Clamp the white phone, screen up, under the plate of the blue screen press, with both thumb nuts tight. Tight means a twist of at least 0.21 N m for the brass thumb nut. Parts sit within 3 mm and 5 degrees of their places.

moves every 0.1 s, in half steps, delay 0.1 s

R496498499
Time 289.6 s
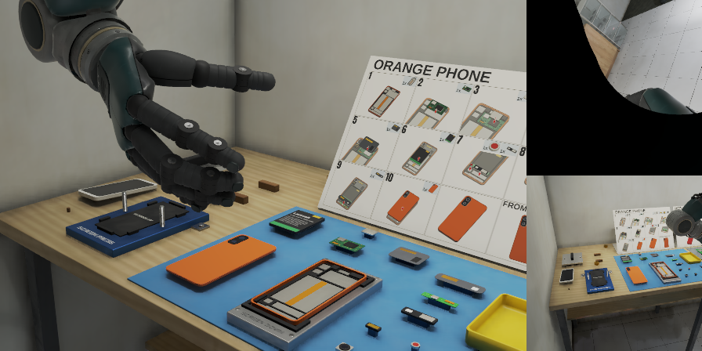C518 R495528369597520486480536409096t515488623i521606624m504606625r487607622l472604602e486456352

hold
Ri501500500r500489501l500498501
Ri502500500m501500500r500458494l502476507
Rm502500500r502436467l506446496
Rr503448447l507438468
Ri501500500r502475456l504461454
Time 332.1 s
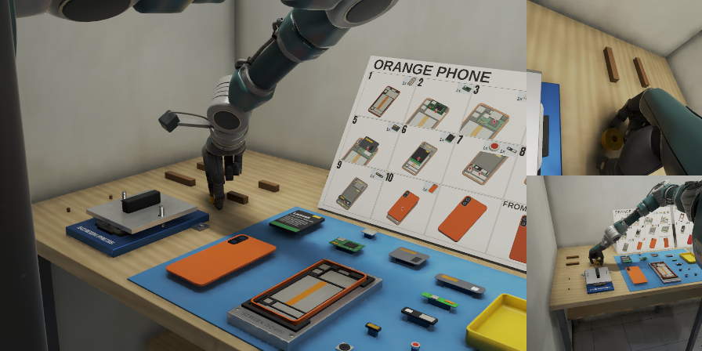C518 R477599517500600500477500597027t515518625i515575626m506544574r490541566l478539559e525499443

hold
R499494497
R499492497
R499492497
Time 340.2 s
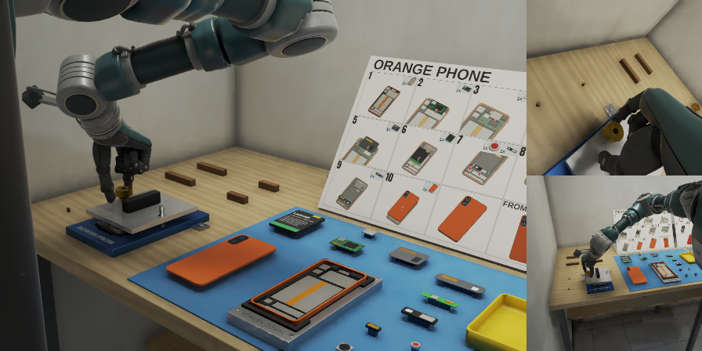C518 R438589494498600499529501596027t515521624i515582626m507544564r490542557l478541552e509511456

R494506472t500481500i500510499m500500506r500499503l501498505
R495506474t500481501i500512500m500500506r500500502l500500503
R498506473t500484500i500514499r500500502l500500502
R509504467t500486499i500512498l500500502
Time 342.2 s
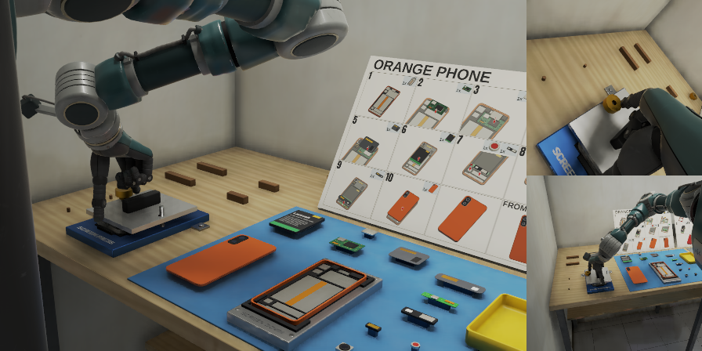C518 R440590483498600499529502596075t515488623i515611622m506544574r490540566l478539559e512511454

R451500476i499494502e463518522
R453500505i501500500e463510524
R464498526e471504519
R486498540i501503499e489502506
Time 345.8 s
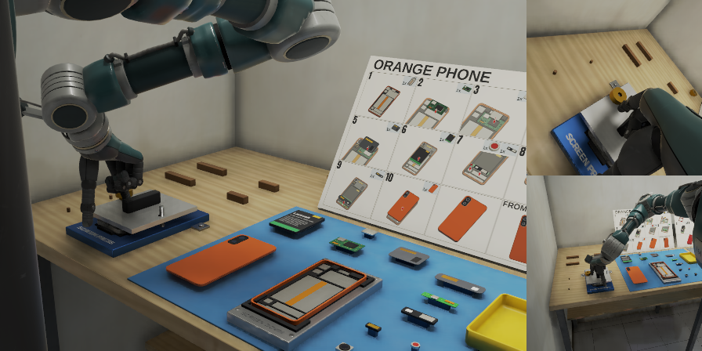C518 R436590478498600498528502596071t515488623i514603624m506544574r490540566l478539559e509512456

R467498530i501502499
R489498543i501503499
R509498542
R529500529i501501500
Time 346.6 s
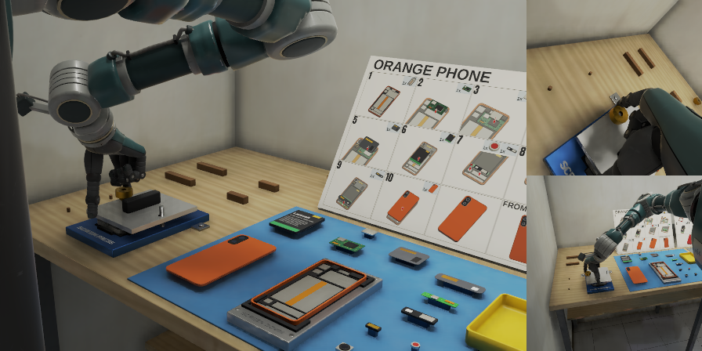C518 R438590487498600498528502596075t515488623i518611622m506544574r490540566l478539559e509512456

R492500445i497493503
R464500456i498490503
R451498476i500493502
R452500507i501499500e463516522
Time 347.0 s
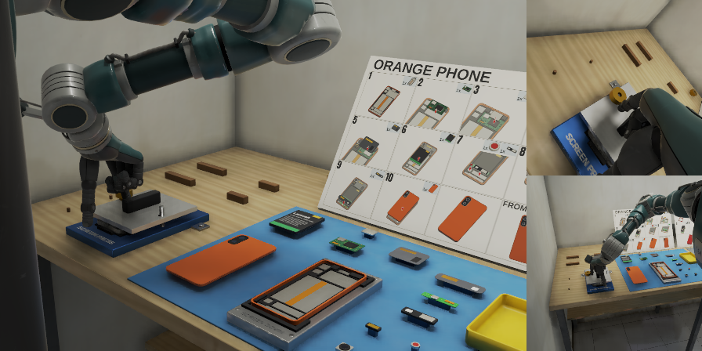C518 R436590478498600498529502596071t515488623i514604624m506544574r490540566l478539559e509513455

R467500530i501503500e471504519
R489498543
R512498541
R531498530
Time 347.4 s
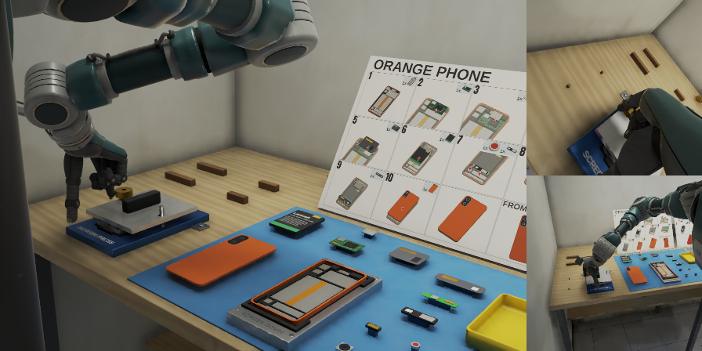C518 R430590485499600498528502596072t515488623i515605624m506544574r490540566l478539559e503515459

R543498511
R546500488
R541500467i497500500
R518500449
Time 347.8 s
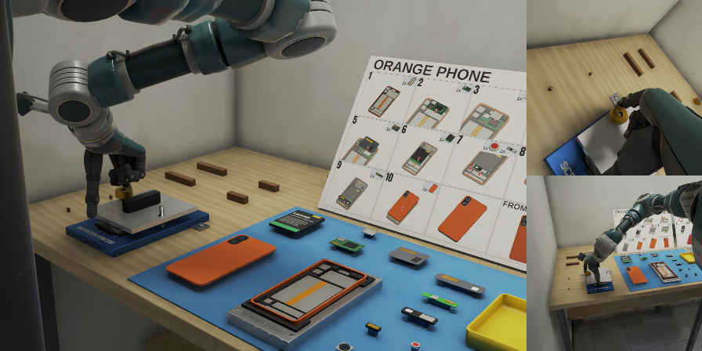C518 R438590487498600498528502596075t515488623i518611622m506544574r490540566l478539559e509512456

R492500445i497492503
R464502456i498492503
R451500476i500495502
R453500505i501500500
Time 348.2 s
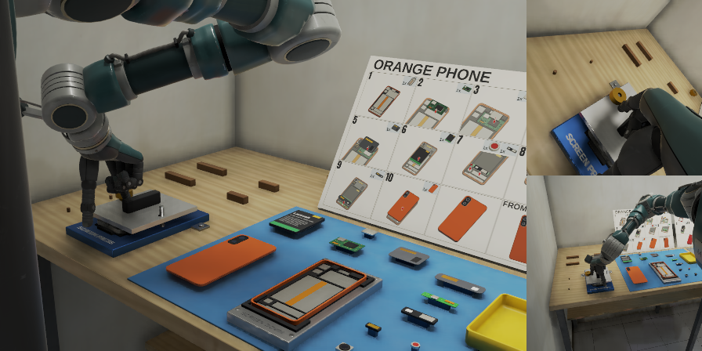C518 R436590478498600498529502596072t515488623i514604624m506544574r490540566l478539559e509513456

R467498530
R489498543i501503499
R511498543e506484500
R531498530
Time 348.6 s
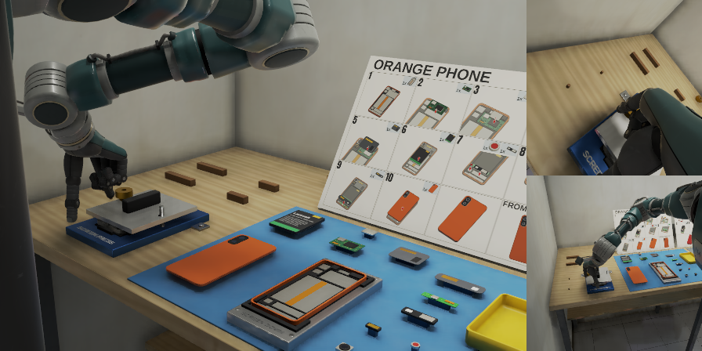C518 R430590485499600498529502596071t515488623i515603625m506544574r490540566l478539559e504516459

R544498513
R546500486
R543502472i497503499
R529502471
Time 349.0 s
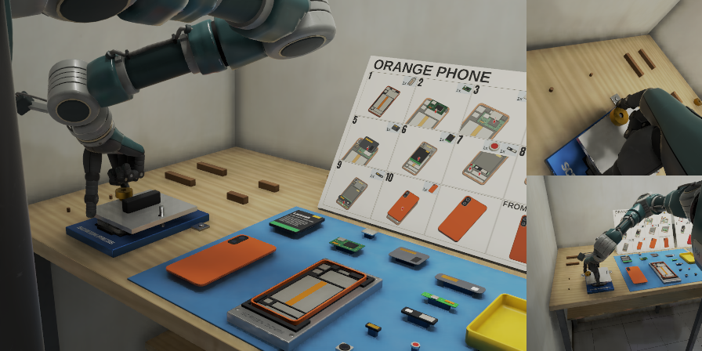C518 R437590488498600499528502596075t515488623i519610622m506544574r490540566l478539559e509512456

Ri496495502
Ri497494502
hold
Ri499497501
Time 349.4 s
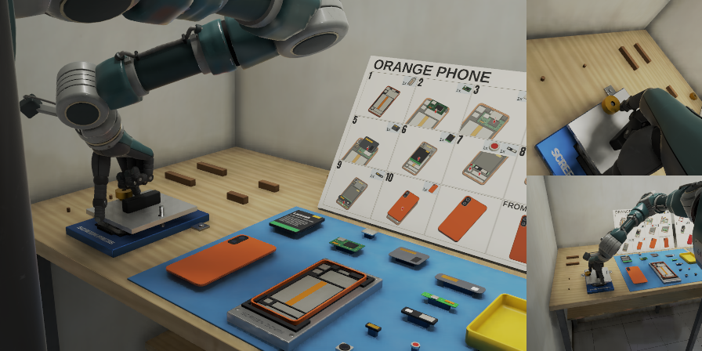C518 R440590485498600498529502596073t515488623i513606623m506544574r490540566l478539559e512511454

Ri501498501
R496498483
R489498463i502498501
R474500457i502498501
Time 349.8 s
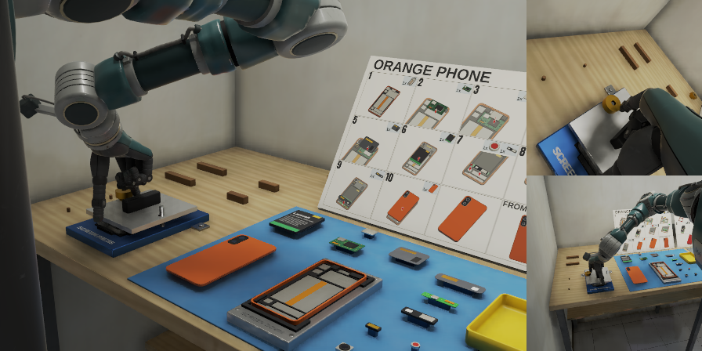C518 R440590483498600498529502596072t515488623i513606623m506544574r490540566l478539559e511511455

R458500466
R454498492i501501500
R458498520
R478498539
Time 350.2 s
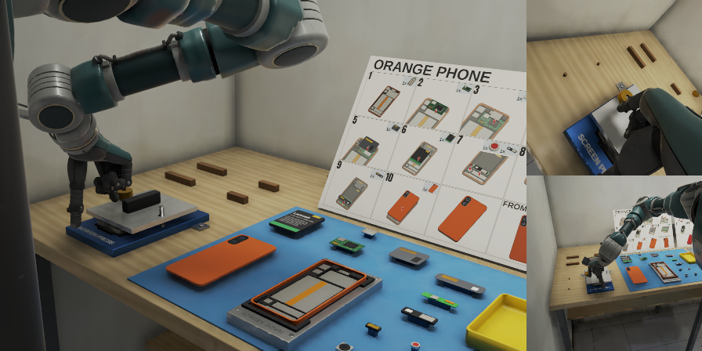C518 R432590479499600498528502596072t515488623i515604624m506544574r490540566l478539559e506515457

R499500545i500501500
R522498537
R537498521
R546498499i499502499
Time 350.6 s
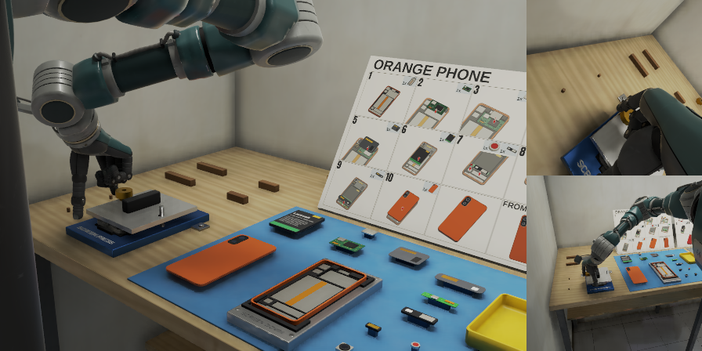C518 R432590487498600498528502596072t515488623i517605624m506544574r490540566l478539559e505515458

R546500477e538472481
R531500459e523484485
R506500446i496493502e507500494
R477500450i498492503e486514507
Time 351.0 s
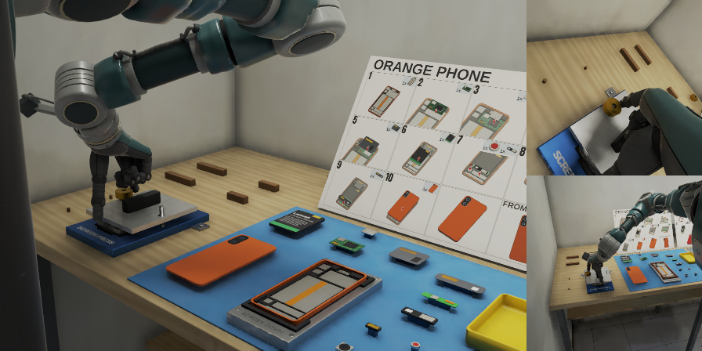C518 R440590484498600498529502596075t515488623i515612621m506544574r490540566l478539559e511510455

R456500465i499492503
R452500492i500497501
R458500518i501500500
R479498537i502502499
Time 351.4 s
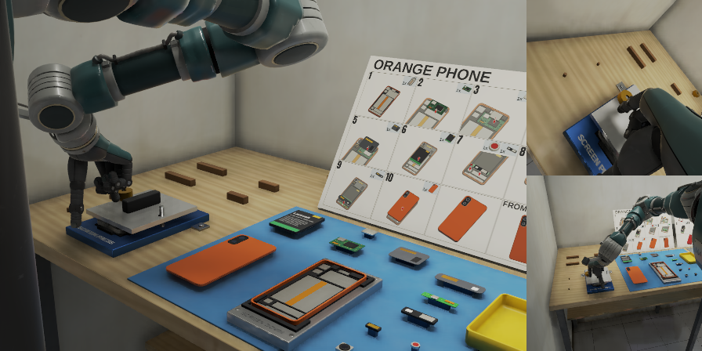C518 R432590479499600498528502596071t515488623i514603624m506544574r490540566l478539559e506514458

R499498545
R522498537i501502500
R539498522
R546500499
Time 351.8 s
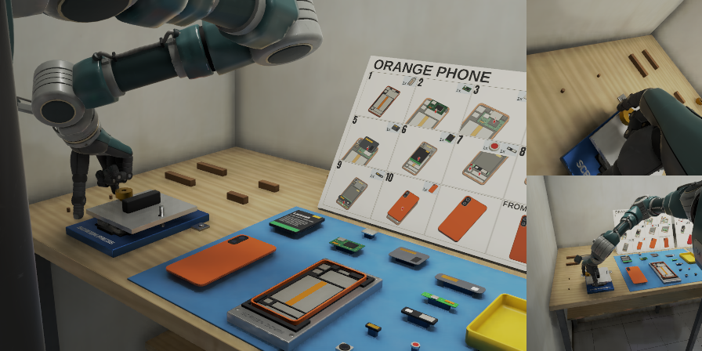C518 R432590487498600498528502596072t515488623i517605624m506544574r490540566l478539559e505514458

R546500477i497501499
R530500458
R504500446i496494502
R477500450i498492503
